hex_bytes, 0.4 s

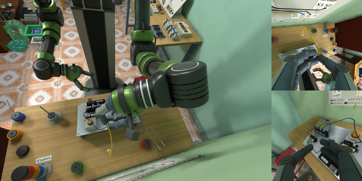R -151 606 368, 83 44 -35, -44 12 -89, 16, tips 0 -17 145, 12 16 147, -12 16 146. L -31 362 106, -43 89 -14, -90 -43 1, 0, tips 0 6 145, 12 -9 145, -12 -1 143. Base. Camera 801, 12 86 51, 99 -13 0

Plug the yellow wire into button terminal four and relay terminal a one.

A6D9AD9D5867899712DFE8008008008008008008008008004E770F5736F087F6B6FF2800800800800800800800800800800800800
